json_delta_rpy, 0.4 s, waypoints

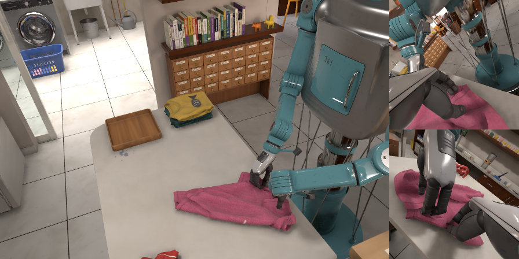R 414 58 15, -2 15 -99, 99 14 0, 0, tips 16 43 122, 17 57 125, 4 52 122. L 407 151 29, 1 2 -100, 47 88 3, 37, tips 15 -21 124, 21 -73 126, 4 -73 126. Base. Camera 875 715 899, -24 -75 -61, -93 36 -7

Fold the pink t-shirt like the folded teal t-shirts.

{"right": {"position": {"x": -0.1, "y": -1.5, "z": -3.0}, "rotation": {"roll": -0.2, "pitch": 0.2, "yaw": -0.1}, "thumb": {"thumb_x": 2.6, "thumb_y": 21.5, "thumb_z": -10.3}, "index": {"index_x": 2.9, "index_y": -17.9, "index_z": -7.2}, "middle": {"middle_x": 0.6, "middle_y": -4.0, "middle_z": -1.9}}, "left": {"position": {"x": 0.0, "y": 0.0, "z": -6.0}, "rotation": {"roll": 0.0, "pitch": -0.1, "yaw": 0.0}, "thumb": {"thumb_x": 0.1, "thumb_y": 0.3, "thumb_z": 0.0}, "index": {"index_x": 0.0, "index_y": 1.2, "index_z": -0.3}, "middle": {"middle_x": 0.0, "middle_y": 0.3, "middle_z": -0.3}}, "base": {"forward": 0.1, "left": 0.0, "turn_left": 0.0}}
